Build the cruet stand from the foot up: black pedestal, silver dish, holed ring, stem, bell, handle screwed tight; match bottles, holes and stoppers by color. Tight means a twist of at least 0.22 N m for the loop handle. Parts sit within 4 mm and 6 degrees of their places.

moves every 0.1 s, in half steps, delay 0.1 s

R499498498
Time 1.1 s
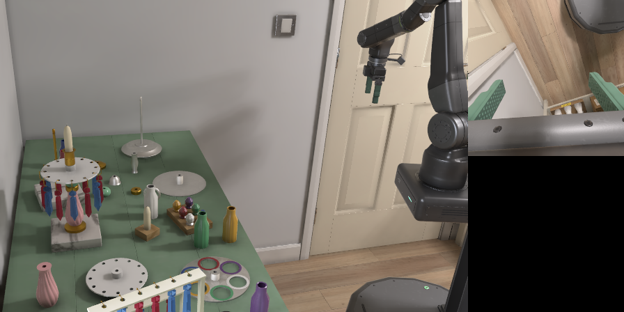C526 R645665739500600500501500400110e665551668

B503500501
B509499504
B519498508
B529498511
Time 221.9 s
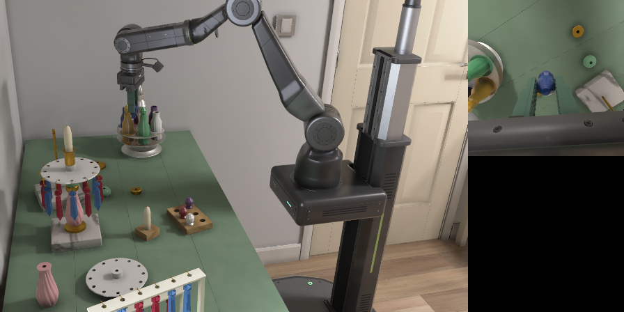C526 R427658656501600499487500401023e511569631

R455498617501508502500
R467498620502508501500
R471500623502508501500
R475500622500506500500
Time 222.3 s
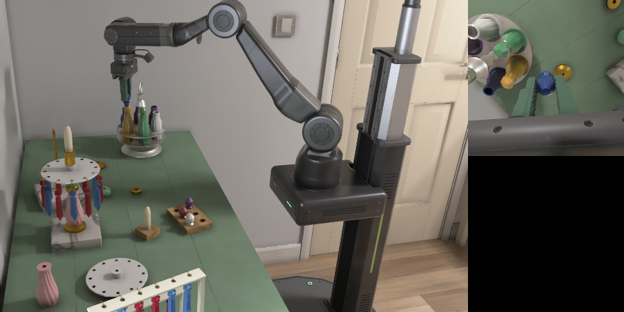C526 R418658683500600500481500402023e501581644

R476504617500506500500
R480516602501506502500
R484526582502506501500
R489530555502504499500
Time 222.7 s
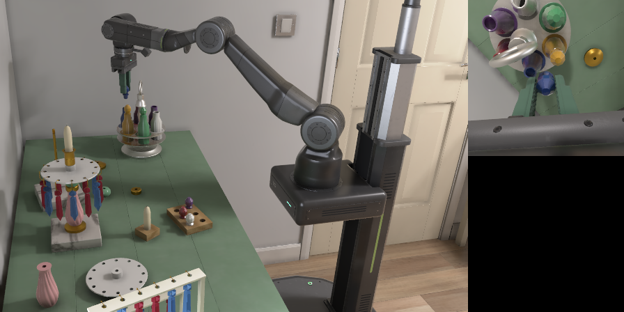C526 R413661705500600500477500403023e493598657

R495532533500504500500
R500524515
R503516503
hold
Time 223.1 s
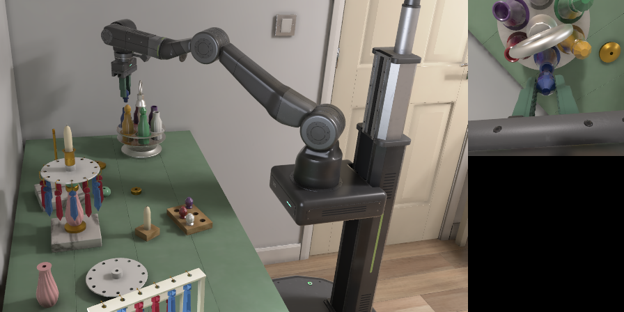C526 R412667710500600500475500403023e491604660

hold
hold
R502498499
hold
R503500497
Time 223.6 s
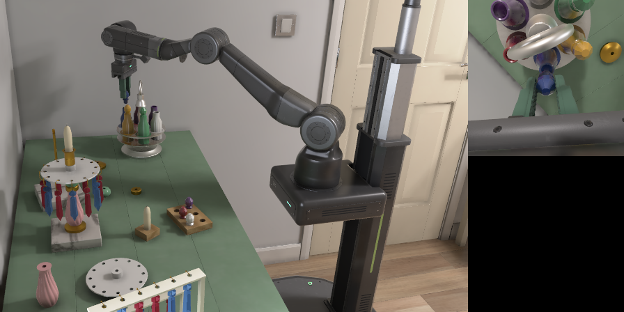C526 R412668710500600500475500403023e491604660

R503504497
R501512498
R500522500
R502526499
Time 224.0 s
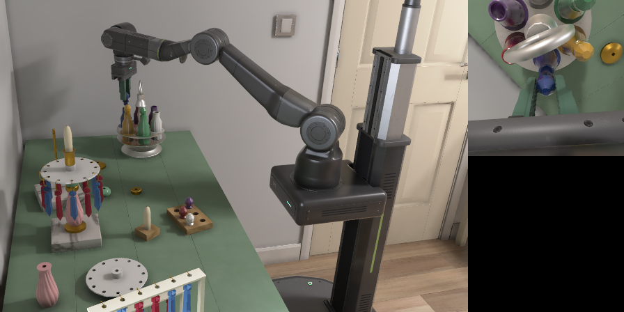C526 R412671710500600500475500403023e490605660

R503526497
R503520497
R502512499
R502506499
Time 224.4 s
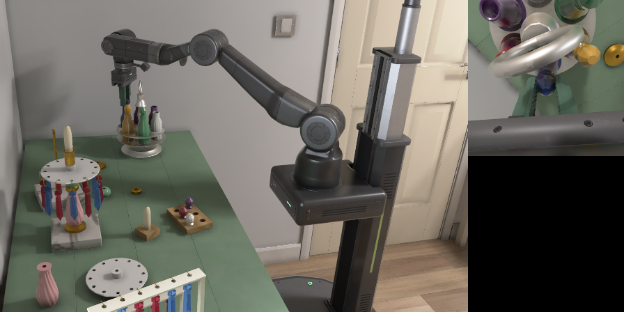C526 R412676710500600500475500403023e490605660

hold
hold
R504502499500500500514
hold
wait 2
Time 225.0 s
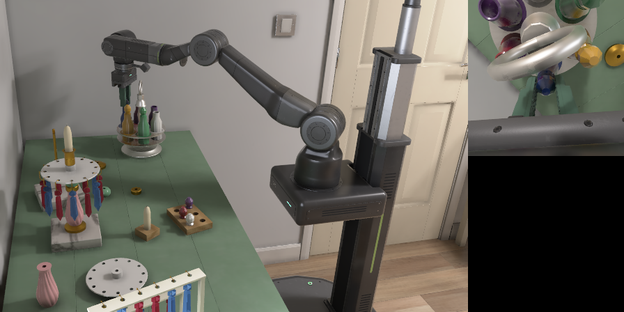C526 R412676710500600500475500403029e490605660

hold
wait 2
R501496498
hold
hold
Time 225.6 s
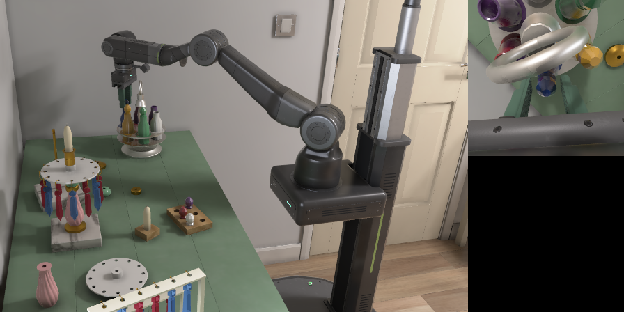C526 R412676710500600500475500403037e490605660

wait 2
R504498499
R505498496
R505496496
hold
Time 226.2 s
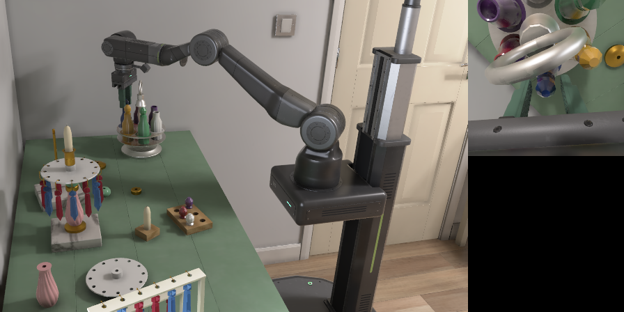C526 R412676710500600500475500403037e490605660

hold
hold
R502490499
R503480497
R504464493
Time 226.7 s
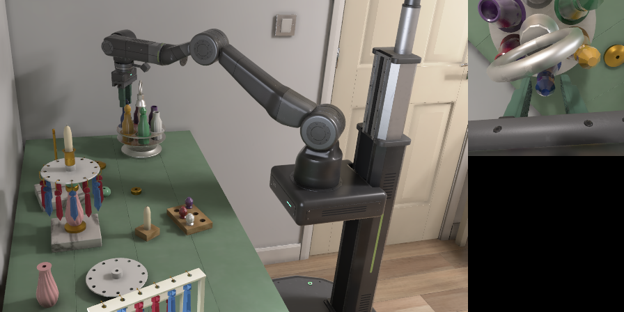C526 R412674710500600500475500403037e490604660

R504452486
R507448467500502500500
R511452445500504500500
R515462414
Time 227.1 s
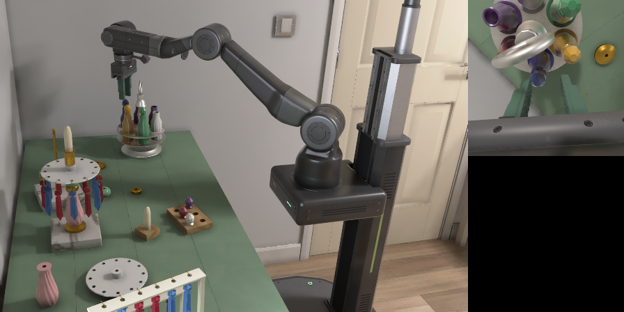C526 R413664703500600500473500404037e493596656

R518476392500504500500
R520488377500504500500
R523496372500504500500
R527498371500504500500
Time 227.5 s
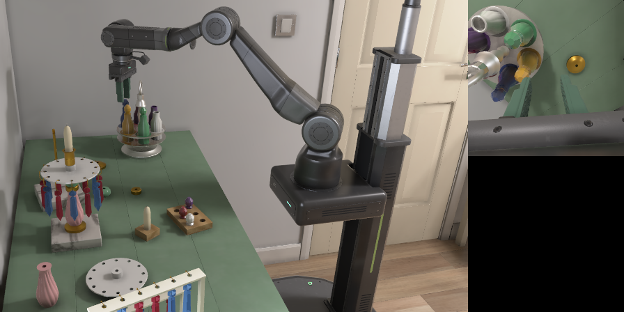C526 R417662678500600500471500404037e500581642

R532498374500504500500
R541498377500504500500
R551498381500504500500
R562496384498506501500
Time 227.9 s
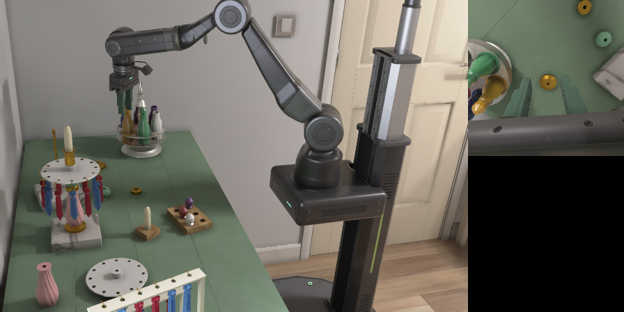C526 R425662651500600501468501405037e510570628

R569496386
R572498389500504500500
R572504389500504500500
R573512393499504498500
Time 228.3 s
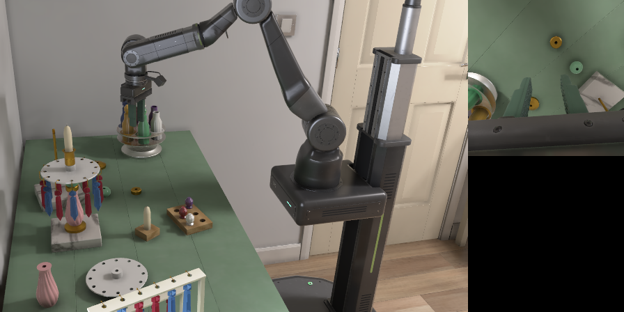C526 R440662627499600501464500407037e523561618

R575522399499504498500
R576534405498504501500
R580546410498504501500
R579554414499504498500
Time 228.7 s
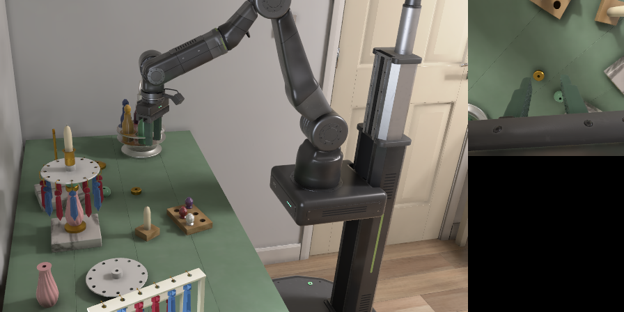C526 R457669606499600500461500408037e532556610

R577560415499504498500
R577562415498504501500
R578562417498504501500
R572560425500504500500
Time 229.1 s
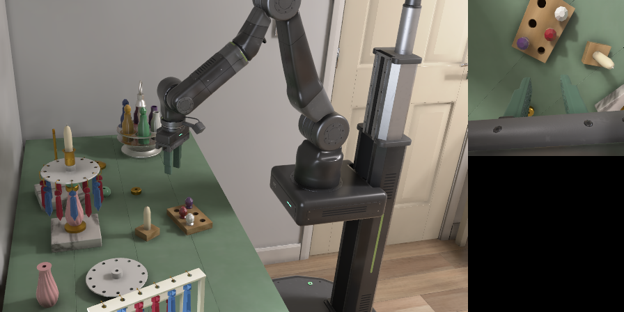C526 R473683587500600500459500409037e535557600

R562558436500504500500
R547552453
R530544468498502499500
R516530483
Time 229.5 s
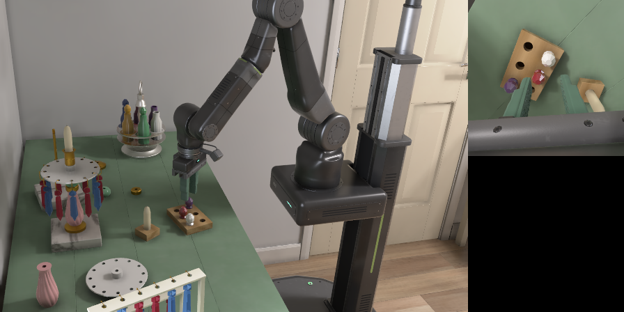C526 R483695576500600501457501410037e534560591

R507518494
R504508501
hold
hold
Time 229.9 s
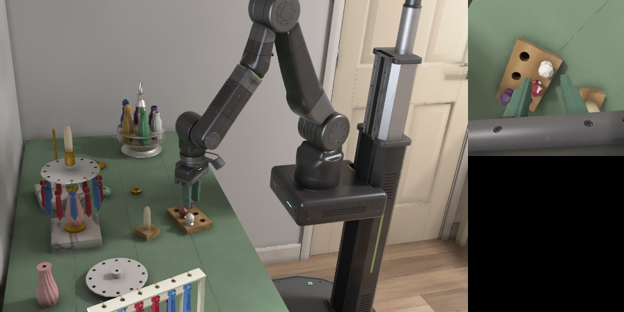C526 R484697575500600500456500410037e532561590

hold
hold
hold
R499500504
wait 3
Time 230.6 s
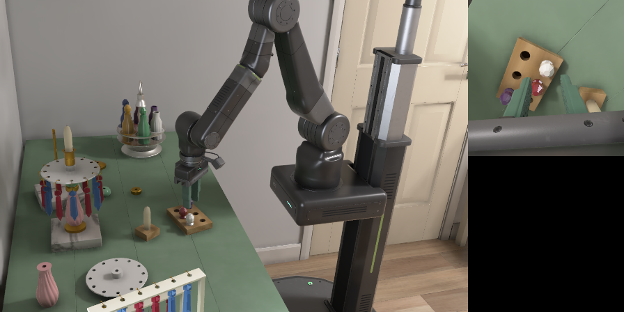C526 R484698576500600500456500410037e532561590

R502506499
R500518500
R500534500
R498546501
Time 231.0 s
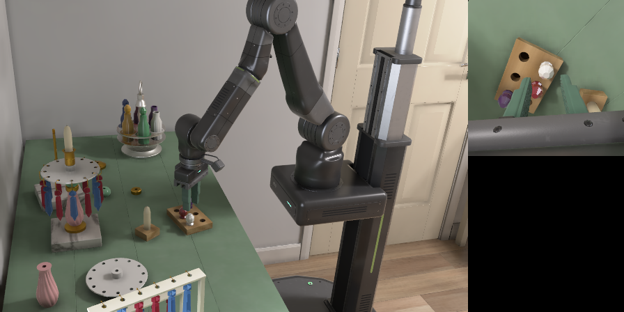C526 R484702575500600500456500410037e529563588

R499548502
R501542502
R502530501
R502516499
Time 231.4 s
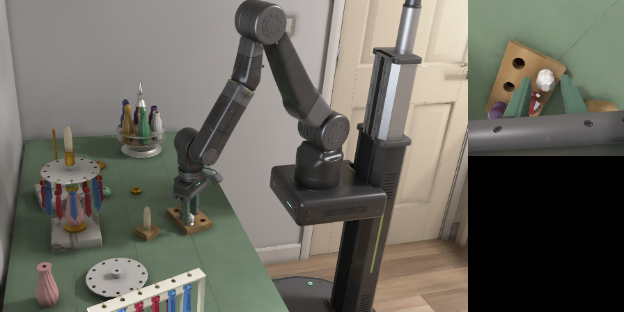C526 R483711576500600500456500410037e523569584

hold
R501500502
hold
hold
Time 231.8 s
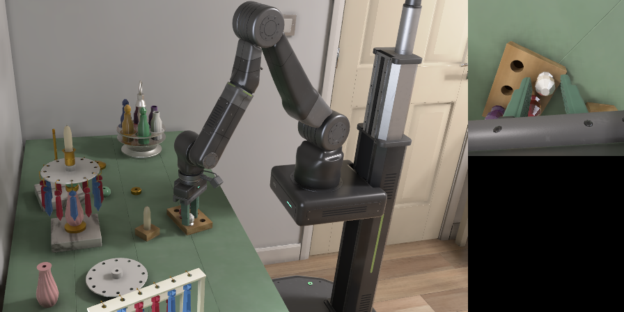C526 R483712576500600500456500410037e523570583

R502498499501500502463
hold
R501498502500500500500
hold
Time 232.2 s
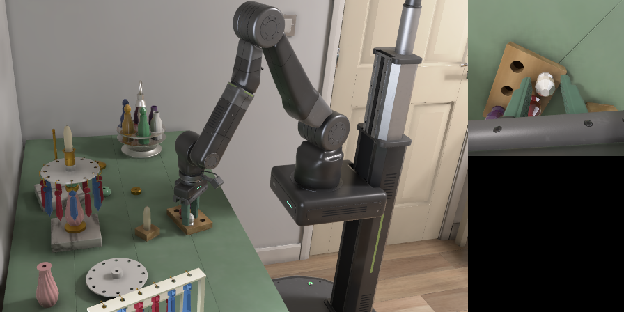C526 R483712575500600500456500410034e523570583

hold
hold
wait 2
R502490501
R502478501
